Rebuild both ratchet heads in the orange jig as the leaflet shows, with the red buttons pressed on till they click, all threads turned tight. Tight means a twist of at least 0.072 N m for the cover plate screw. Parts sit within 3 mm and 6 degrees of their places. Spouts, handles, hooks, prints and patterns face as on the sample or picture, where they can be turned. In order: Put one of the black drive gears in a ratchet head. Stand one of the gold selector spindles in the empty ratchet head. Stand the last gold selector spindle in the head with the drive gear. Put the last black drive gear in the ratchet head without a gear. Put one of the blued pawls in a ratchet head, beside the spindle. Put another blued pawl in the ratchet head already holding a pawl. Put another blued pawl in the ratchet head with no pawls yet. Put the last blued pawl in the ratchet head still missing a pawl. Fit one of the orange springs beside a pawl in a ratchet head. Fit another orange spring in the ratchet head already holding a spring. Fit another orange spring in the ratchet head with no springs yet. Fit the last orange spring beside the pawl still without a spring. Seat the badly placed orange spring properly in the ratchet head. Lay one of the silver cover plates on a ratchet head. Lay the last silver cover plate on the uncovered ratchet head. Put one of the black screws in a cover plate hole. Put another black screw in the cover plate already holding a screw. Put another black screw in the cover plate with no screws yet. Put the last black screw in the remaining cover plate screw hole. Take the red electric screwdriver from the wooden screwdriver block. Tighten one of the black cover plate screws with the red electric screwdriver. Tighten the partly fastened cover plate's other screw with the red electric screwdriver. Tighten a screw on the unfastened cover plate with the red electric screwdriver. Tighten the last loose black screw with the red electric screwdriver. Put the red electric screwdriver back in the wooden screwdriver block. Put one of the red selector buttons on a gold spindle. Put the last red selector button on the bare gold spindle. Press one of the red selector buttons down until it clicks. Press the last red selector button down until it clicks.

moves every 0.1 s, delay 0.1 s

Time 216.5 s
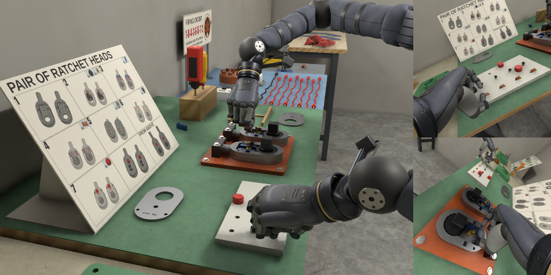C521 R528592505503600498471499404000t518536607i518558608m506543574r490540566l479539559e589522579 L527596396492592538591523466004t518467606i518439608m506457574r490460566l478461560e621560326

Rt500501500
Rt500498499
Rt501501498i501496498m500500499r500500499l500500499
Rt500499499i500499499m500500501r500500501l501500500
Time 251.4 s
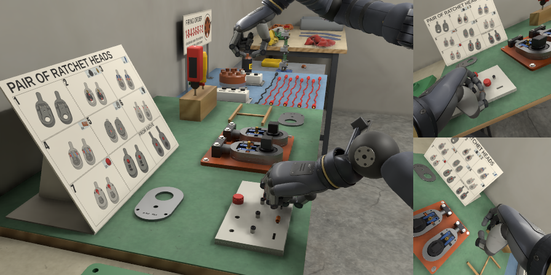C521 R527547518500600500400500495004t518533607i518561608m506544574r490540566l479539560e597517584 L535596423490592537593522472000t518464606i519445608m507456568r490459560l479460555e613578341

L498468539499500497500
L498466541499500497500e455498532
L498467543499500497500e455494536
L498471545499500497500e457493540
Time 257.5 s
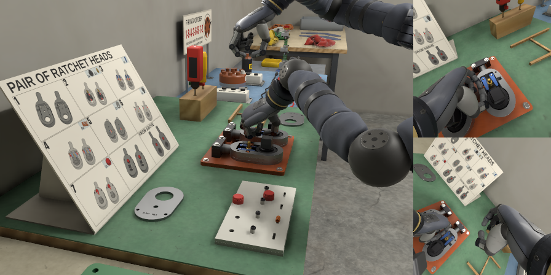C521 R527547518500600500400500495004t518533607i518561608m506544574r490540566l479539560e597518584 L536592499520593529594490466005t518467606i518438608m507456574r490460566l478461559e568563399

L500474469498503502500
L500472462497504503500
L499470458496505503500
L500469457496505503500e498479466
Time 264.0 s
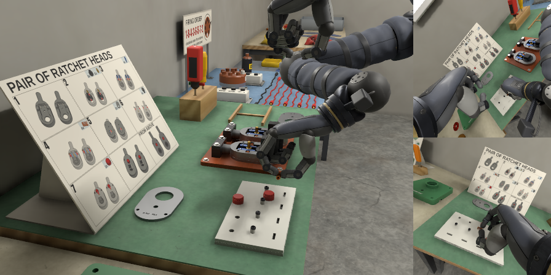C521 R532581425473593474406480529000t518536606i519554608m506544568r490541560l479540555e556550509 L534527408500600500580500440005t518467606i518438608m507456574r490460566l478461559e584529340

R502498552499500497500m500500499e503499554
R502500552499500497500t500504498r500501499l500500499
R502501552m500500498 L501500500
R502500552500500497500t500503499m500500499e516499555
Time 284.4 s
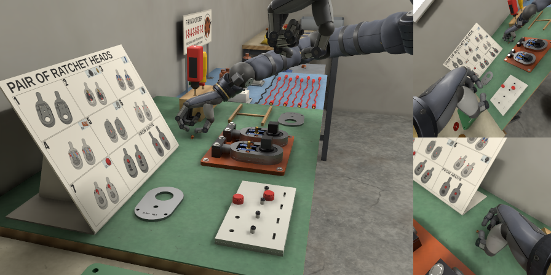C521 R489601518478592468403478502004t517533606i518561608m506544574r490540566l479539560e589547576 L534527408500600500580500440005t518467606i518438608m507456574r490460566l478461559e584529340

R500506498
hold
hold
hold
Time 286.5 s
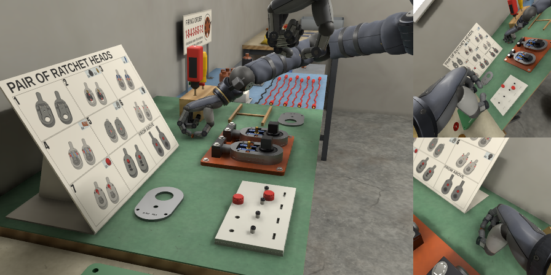C521 R489601517478592468403478502000t518536606i519555608m506544568r490541560l479540555e589547576 L534527408500600500580500440005t518467606i518438608m507456574r490460566l478461559e584529340

R502474500
R509467499499501499500
R520463498499503497500
R532466497499505496500
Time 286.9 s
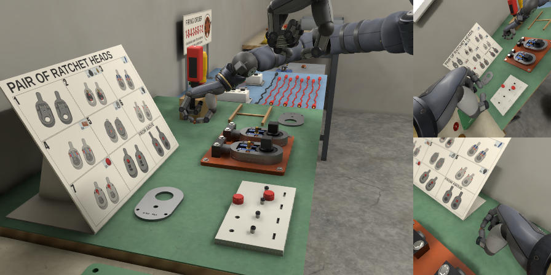C521 R495586517479592468402480506000t518536606i519555608m506544568r490541560l479540555e592542579 L534527408500600500580500440005t518467606i518438608m507456574r490460566l478461559e584529340

R542475495499507495500
R548486495499508494500
R550495495499508494500t501504498i501497498e522489513
R550499495498508494500i501496498m500500499l500501499
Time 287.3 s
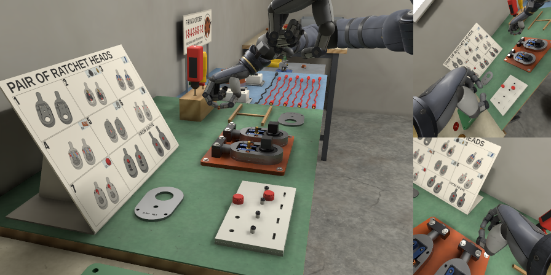C521 R513580515482593469402486516000t518536606i519555608m506544568r490541560l479540555e601538585 L534527408500600500580500440005t518467606i518438608m507456574r490460566l478461559e584529340

R551500494498508493500m500501498r500501499
R546505495498508493500r500501498l500501498
R538511496499506495500m500501498
R525519497499504496500
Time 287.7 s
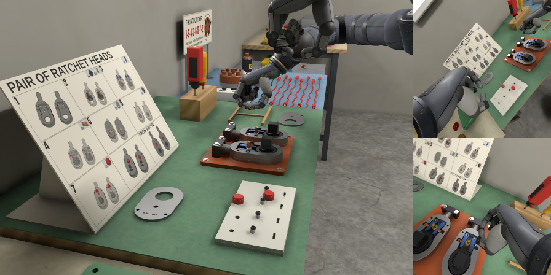C521 R532582513486594468404494527000t518536606i519555608m506545566r490542558l478541553e609536589 L534527408500600500580500440005t518467606i518438608m507456574r490460566l478461559e584529340

R513526499m500500499
R504526500t500503499i500497498m500499501
R501519500r500500501l501499501
R500510499m500499502r500500502
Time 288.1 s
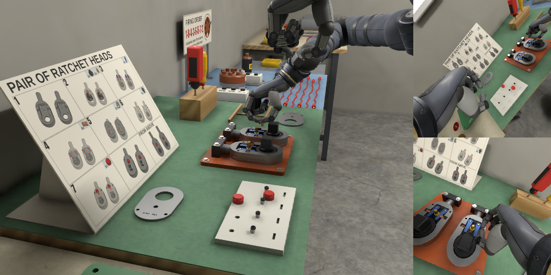C521 R535592513487594468404497529000t518536607i519554608m506544566r490542558l478541553e609538589 L534527408500600500580500440005t518467606i518438608m507456574r490460566l478461559e584529340

Rl501499502
R500500500
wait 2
R500500501
R499501501
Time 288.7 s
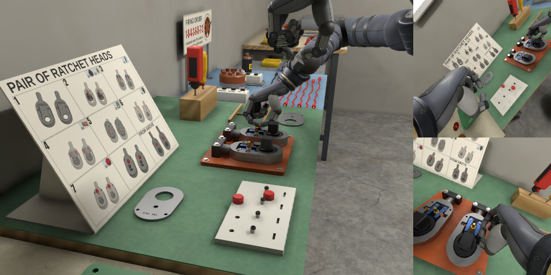C521 R535593513487594468404497529000t518536607i519554608m506543567r490542560l479540555e609538589 L534527408500600500580500440005t518467606i518438608m507456574r490460566l478461559e584529340

R499503501
R500505500
R501504501
R501503501
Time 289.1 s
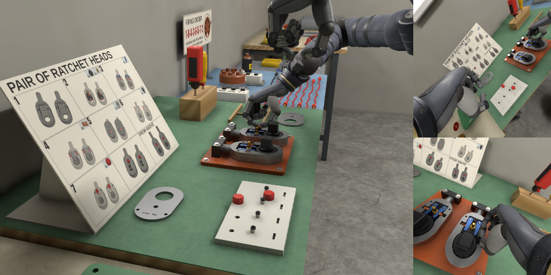C521 R535594513487594468404497529000t518536607i519554608m506543567r490542560l479540555e609539588 L534527408500600500580500440005t518467606i518438608m507456574r490460566l478461559e584529340

hold
R500501501
R500500501
hold
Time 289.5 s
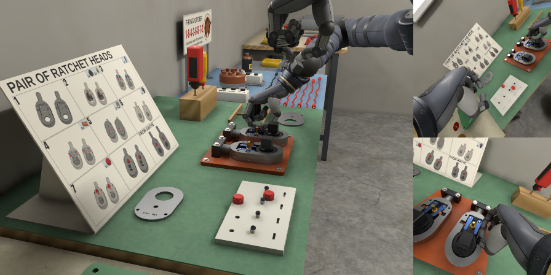C521 R535595513487594468404497529000t518536607i519554608m506543567r490542560l479540555e610539589 L534527408500600500580500440005t518467606i518438608m507456574r490460566l478461559e584529340

hold
Rt500502499i500499499
Rt500501500i500499500
Rt500498500i500502500
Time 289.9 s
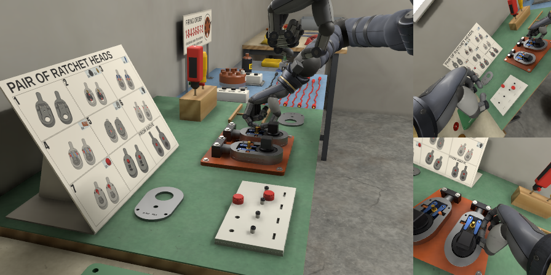C521 R535595513487594468404497529000t518536607i519555608m506543567r490542560l479540555e610539589 L534527408500600500580500440005t518467606i518438608m507456574r490460566l478461559e584529340

Rt500496500i500503500
Rt500495500i499505500
Ri499505500m500500501r500500501
hold
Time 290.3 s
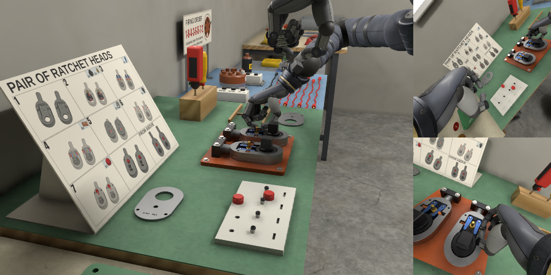C521 R535595513487594468404497529004t518532606i518559608m506544567r490542560l479540555e610539589 L534527408500600500580500440005t518467606i518438608m507456574r490460566l478461559e584529340

hold
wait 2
R500499500
R500496500
R500494500t500501500m500500501r500499501l500500501
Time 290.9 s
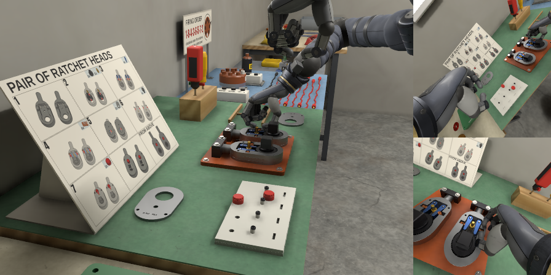C521 R535594513487594468404497529006t518531607i518561608m506544568r490542561l479540555e610538589 L534527408500600500580500440005t518467606i518438608m507456574r490460566l478461559e584529340

R500493500m500500504r500500502l500499502
R500495500m500500505r500500502l500499503
R500497499m500499503r500500502
Rm500500502r500500502l500500502
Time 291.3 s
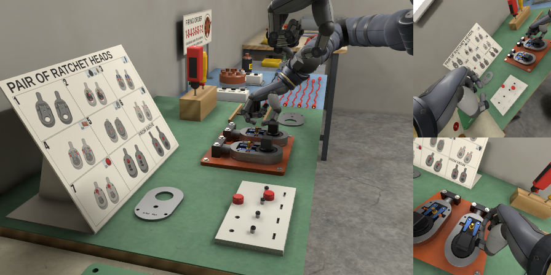C521 R535592514487594468404497529005t518532607i518561608m507543572r490541563l479539557e610538589 L534527408500600500580500440005t518467606i518438608m507456574r490460566l478461559e584529340

Rm500500502r500500502
Rl500500501
R501498500t500499500i500501500r500499501
R501494500r500499501
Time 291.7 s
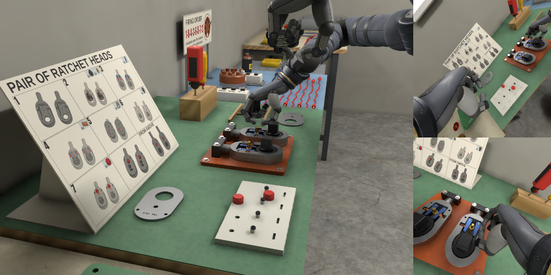C521 R535591513487594468404497529005t518532607i518562608m507543574r490541565l478539559e610538589 L534527408500600500580500440005t518467606i518438608m507456574r490460566l478461559e584529340

R500489499501500500500l501500501
R499484497
R496485488503500499500
R493491477506500497500e464508484
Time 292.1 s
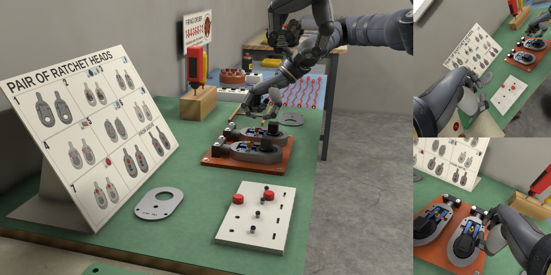C521 R535586511487595470404497529006t518532607i518562608m507543574r490540566l479539560e607538588 L534527408500600500580500440005t518467606i518438608m507456574r490460566l478461559e584529340

R490497465509500496500e446512471
R487499456511501495500e436513460
R487500454511501495500
R489500458510500495500
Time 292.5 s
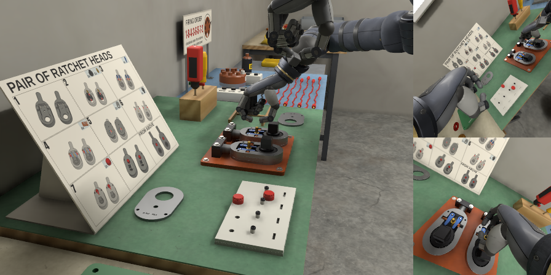C521 R529585493495599486404499529006t518532607i518562608m507543574r490540566l479539560e582543572 L534527408500600500580500440005t518467606i518438608m507456574r490460566l478461559e584529340

R493505470508500497500
R496512484505500499500
R498515495
R500513499
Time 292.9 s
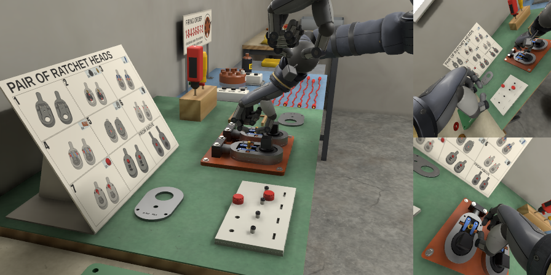C521 R528590487497600492404500529006t518532607i518562608m507543574r490540566l479539560e573546562 L534527408500600500580500440005t518467606i518438608m507456574r490460566l478461559e584529340

R500508500
hold
hold
hold
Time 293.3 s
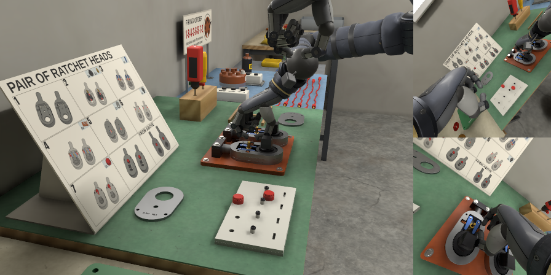C521 R528592486497600492404500529006t518532607i518562608m507543574r490540566l479539560e573547562 L534527408500600500580500440005t518467606i518438608m507456574r490460566l478461559e584529340

hold
R500501500499497500500i500501500
R500501500498493500500
R500502500497489500500
R500503501496488501500
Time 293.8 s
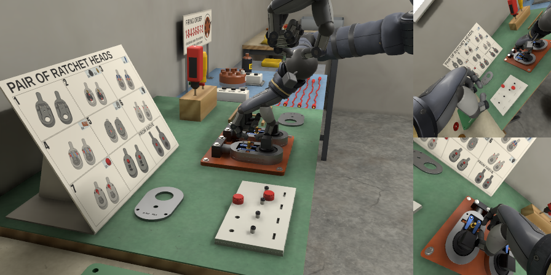C521 R528592486498599490403500523007t518532607i518563608m507543574r490540566l479539560e576547565 L534527408500600500580500440005t518467606i518438608m507456574r490460566l478461559e584529340

R500505501497491501500
R499505500
R499505500
R500505500
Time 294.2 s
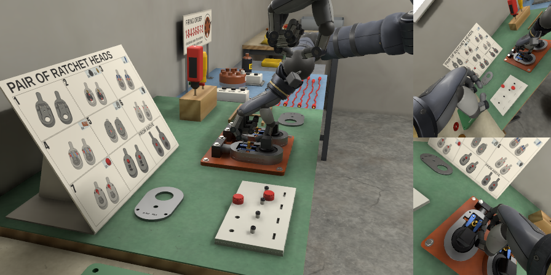C521 R527594486498599487401500512007t518532607i518563608m507543574r490540566l479539560e578548567 L534527408500600500580500440005t518467606i518438608m507456574r490460566l478461559e584529340

hold
hold
Rt499504500i500495500
Rt499505500
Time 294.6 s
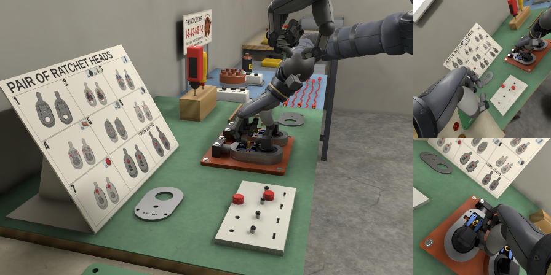C521 R528595486498599486401500512006t518532606i518563608m507543574r490540566l479539560e579548567 L534527408500600500580500440005t518467606i518438608m507456574r490460566l478461559e584529340

Ri501495500
Ri501495500
Ri501495500
Rt500501500i500495500
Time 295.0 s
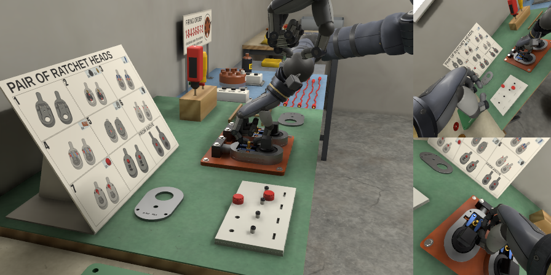C521 R528595486498599487401500513000t517537606i519556608m507543574r490540566l479539560e579548567 L534527408500600500580500440005t518467606i518438608m507456574r490460566l478461559e584529340

Rt500502500i500496500
Rt501498500i500499500
Rt501501498i501497498m500500499r500500499l500500499
Rt501503498i501496497m500500497r500500497l500500497
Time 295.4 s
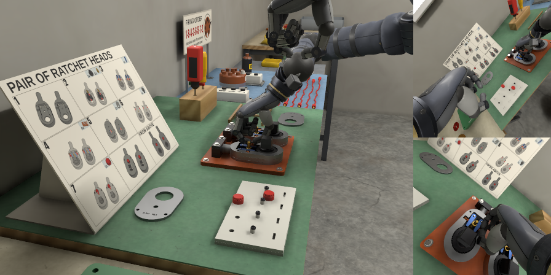C521 R527595487498599487401500513000t518536606i519554609m507543574r490540566l479539560e579548567 L534527408500600500580500440005t518467606i518438608m507456574r490460566l478461559e584529340

Rt500503498l501500497
Rt500504499i500495498m500500497r500500497
Rt500504498m500500497r500500497l501501497
Rm500500497
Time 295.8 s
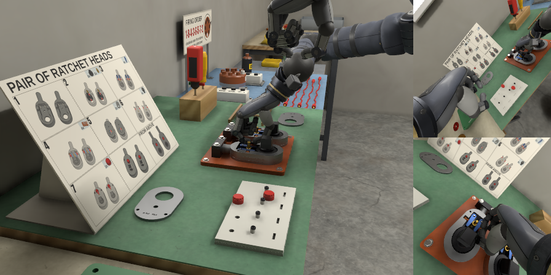C521 R527595486498599486401500513000t517536606i519553608m507543570r490540562l479539556e579548567 L534527408500600500580500440005t518467606i518438608m507456574r490460566l478461559e584529340

Rm500500497r500500497l500500498
Rm500500497r500501497l500500498
R501499500
R501497500m500501498l500501499
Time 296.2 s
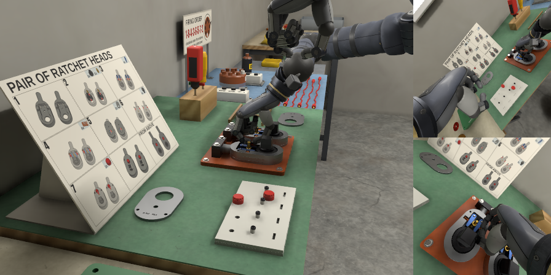C521 R527595486498599486401500513000t517536606i519553608m507543567r490541559l479540554e579548567 L534527408500600500580500440005t518467606i518438608m507456574r490460566l478461559e584529340

R500494500e499494502
R500491500m500501499r499501499l500501499
R500491500t500503500
R500492500i500497499
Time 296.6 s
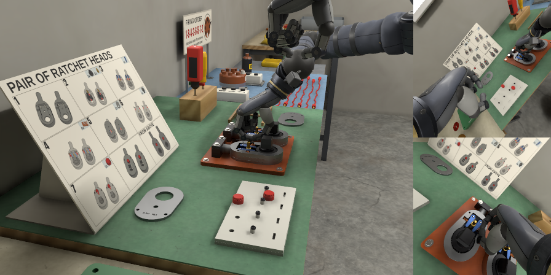C521 R528592486498599486401500513000t518539605i519550607m507544565r490541558l479541553e578546567 L534527408500600500580500440005t518467606i518438608m507456574r490460566l478461559e584529340

R500494500m500500499r500501500
R500496500t501503499i501496498
hold
Ri501497498
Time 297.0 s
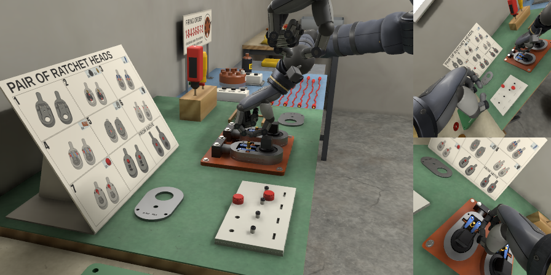C521 R528590486498599487401500513000t518539606i520550608m507544564r490542558l478541552e578545567 L534527408500600500580500440005t518467606i518438608m507456574r490460566l478461559e584529340

Rt500502500i500498499m500500501l500500501
Rm500500502r500499501
Rt500502499m500500503r500499502l500499502
hold
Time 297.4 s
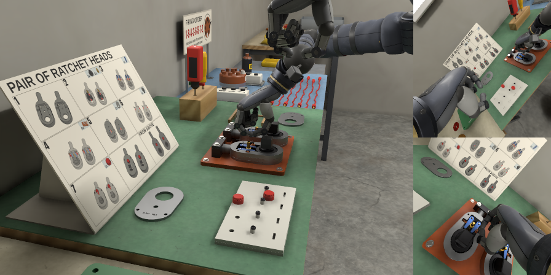C521 R528590486498599487401500513000t517539606i519550608m507544566r490542559l478541553e578545567 L534527408500600500580500440005t518467606i518438608m507456574r490460566l478461559e584529340

Ri500499499
Rr500500501l501500501
hold
L499501502
L498503504500501501500
Rm500500501 L494509512499504504500
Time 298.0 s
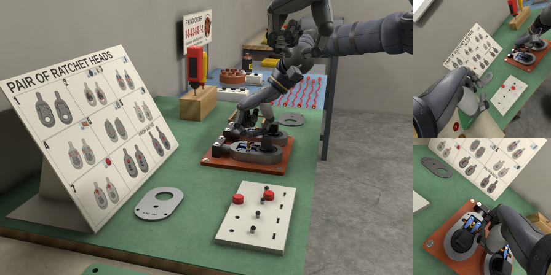C521 R528590486498599487401500513000t517539606i519551608m507544567r490541560l479540555e578545567 L534527409500600500579500439005t518467606i518438608m507456574r490460566l478461559e584529340

L489516522499507507500
L484523531499508509500
L482527535499510510500
L481528537499511511500
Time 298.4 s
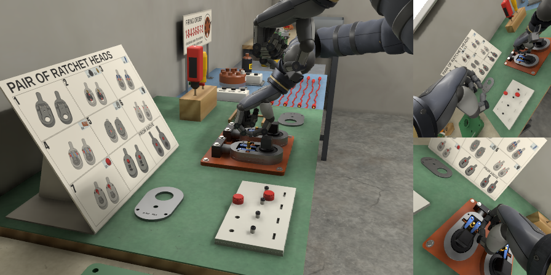C521 R528590486498599487401500513000t517539606i519551608m507544568r490541560l479540555e578545567 L527536421488599499571508430005t518467606i518438608m507456574r490460566l478461559e580535345

L481528538499511512500
L480528538499511512500
L480529537499511512500
L481529537499510512500
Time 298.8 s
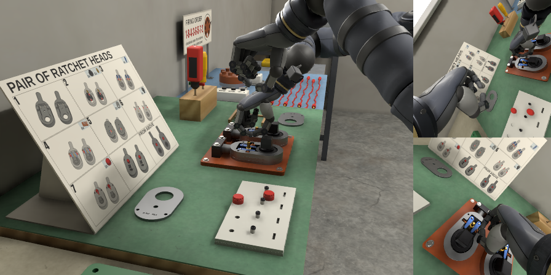C521 R528590486498599487401500513000t517539606i519551608m507544568r490541560l479540555e578545567 L517550439469595501554518418005t518467606i518438608m507456574r490460566l478461559e575544354

L480529537499510512500
L480529537499511512500
L480529536498511512500
L480529536498511511500
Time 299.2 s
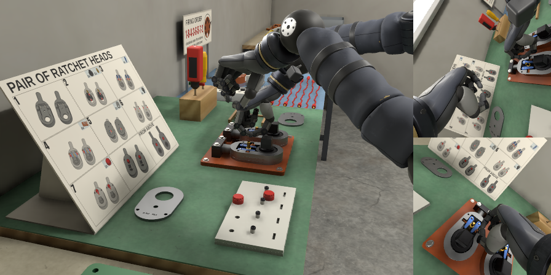C521 R528590486498599487401500513000t517539606i519551608m507544568r490541560l479540555e578545567 L507562455454589505537524410005t518467606i518438608m507456574r490460566l478461559e572552363

L480529537499511511500e494513523
L480529537499511512500
L480529536499510512500
L480529536499510512500
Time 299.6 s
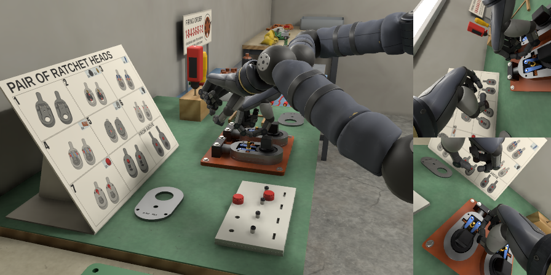C521 R528590486498599487401500513000t517539606i519551608m507544568r490541560l479540555e578545567 L499573469442581510520526406005t518467606i518438608m507456574r490460566l478461559e569557375

L479530536499511512500
L480528534499511511500
L482525530499509510500
L486518522500506507500
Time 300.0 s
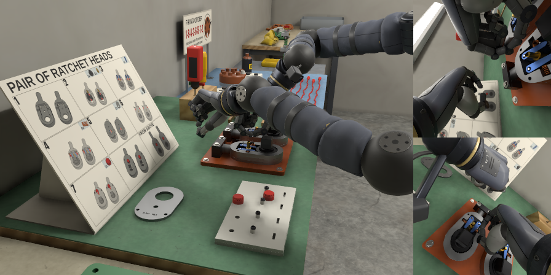C521 R528590487498599487401500513000t517539606i519551608m507544568r490541560l479540555e578545567 L491585485432571518501526403005t518467606i518438608m507456574r490460566l478461559e567560387

L492510512500504504500
L496503505500502502500
hold
hold
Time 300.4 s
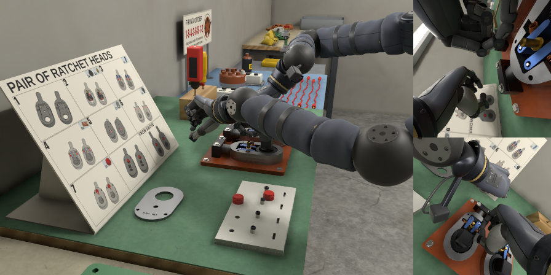C521 R528590486498599487401500513000t517539606i519551608m507544568r490541560l479540555e578545567 L488587488430569521496526403005t518467606i518438608m507456574r490460566l478461559e567560391

L500500499
R500500500499497500500t500500499i500500499r500500501
R500501499497493500500t500497500i499505499m499500502r500500502l500500502
R500502498496490500500t500494501i499509500m499501503r500499505l500500503
R500503498495487500500t500493501i498510501m499501503
